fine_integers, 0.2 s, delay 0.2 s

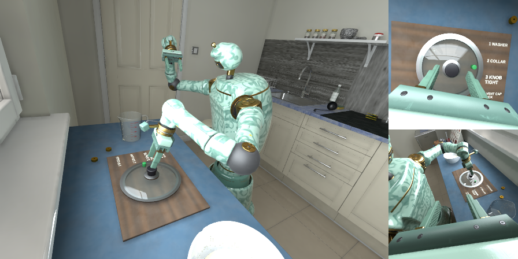R 415 -134 406, -13 81 -57, 99 16 1, 62. L 516 310 111, 33 5 -94, 18 -98 1, 64. Base. Camera 508 903 526, -21 -88 -42, -98 18 12
41457,-13372,40649,-14857,-17536,-7807,6164,51572,31049,11118,-30610,-2747,-5219,6354,0,0,0

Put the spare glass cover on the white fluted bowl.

41454,-13377,40650,-14854,-17535,-7808,6164,51587,31147,10873,-30568,-2786,-5177,6354,-5,4,2
